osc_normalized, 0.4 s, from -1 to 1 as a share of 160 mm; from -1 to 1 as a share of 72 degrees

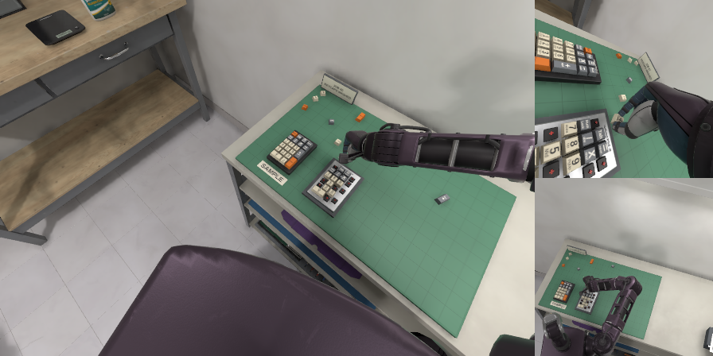R 511 -30 62, 0 0 -100, 89 45 0, 5, tips 12 26 104, 13 49 106, 6 37 56, -8 34 50, -18 34 45. Base. Camera 109 25 586, 42 20 -89, 42 -91 0

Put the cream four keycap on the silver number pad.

[-0.355, 0.148, -0.002, 0.001, -0.005, 0.421, 1.00, 0.000, 0.000, 0.000, 0.000, 0.000, 0.000, 0.000, 0.000, 0.000, 0.000, 0.000, 0.000, 0.000, 0.000, 0.000, 0.000, 0.000, 0.000]
